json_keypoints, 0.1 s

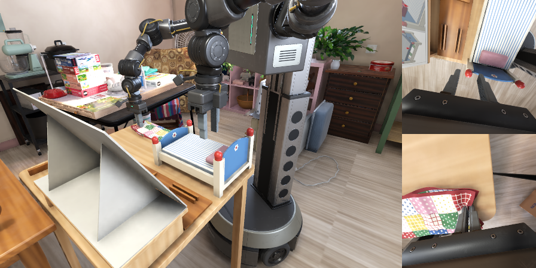R 556 -259 14, -4 6 -100, 51 -86 -7, 4. L 408 339 220, 0 0 -100, -86 -52 0, 40. Base. Camera 610 848 491, -29 -84 -46, -94 34 -3
{"right": {"points": [560.1, -266.4, 133.3, 549.5, -248.8, 14.5, 562.1, -269.7, 12.8]}, "left": {"points": [408.0, 338.5, 339.9, 382.3, 323.2, 219.8, 433.8, 354.3, 219.9]}, "base": [0.0, 0.0, 0.000]}

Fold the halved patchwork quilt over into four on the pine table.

{"right": {"points": [552.7, -253.9, 157.3, 544.3, -241.0, 37.9, 554.9, -258.5, 37.0]}, "left": {"points": [408.5, 338.3, 339.8, 382.7, 323.0, 219.8, 434.2, 354.1, 219.8]}}
